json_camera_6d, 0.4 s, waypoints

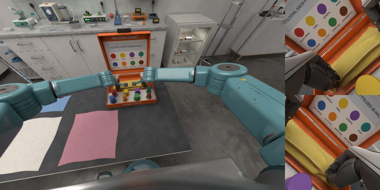R 7 -74 681, -1 55 83, -14 -83 55, 0, tips 12 41 123, 21 49 125, 3 52 124. L -170 -54 666, -1 55 84, 14 83 -54, 0, tips 10 -38 125, 21 -47 125, 4 -51 126. Base. Head -8 52. Camera 523, 0 -62 -79
{"right": {"position": [0.007, -0.074, 0.681], "rotation": [-0.990, 0.116, -0.085, -0.144, -0.825, 0.546], "gripper": 0.000, "thumb": [0.012, 0.041, 0.123], "index": [0.021, 0.049, 0.125], "middle": [0.003, 0.052, 0.124]}, "left": {"position": [-0.170, -0.054, 0.666], "rotation": [0.990, -0.110, 0.084, 0.138, 0.830, -0.540], "gripper": 0.000, "thumb": [0.010, -0.038, 0.125], "index": [0.021, -0.047, 0.125], "middle": [0.004, -0.051, 0.126]}, "base": [0.000, 0.000, 0.000], "head": [-0.139, 0.907]}

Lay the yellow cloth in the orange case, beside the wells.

{"right": {"position": [0.007, -0.074, 0.689], "rotation": [-0.990, 0.117, -0.085, -0.144, -0.797, 0.587], "gripper": 0.000, "thumb": [0.019, 0.068, 0.110], "index": [0.019, 0.029, 0.115], "middle": [0.004, 0.045, 0.120]}, "left": {"position": [-0.171, -0.054, 0.673], "rotation": [0.990, -0.110, 0.085, 0.139, 0.798, -0.586], "gripper": 0.000, "thumb": [0.019, -0.073, 0.109], "index": [0.018, -0.027, 0.114], "middle": [0.005, -0.038, 0.119]}, "base": [0.000, 0.000, 0.000], "head": [-0.139, 0.907]}
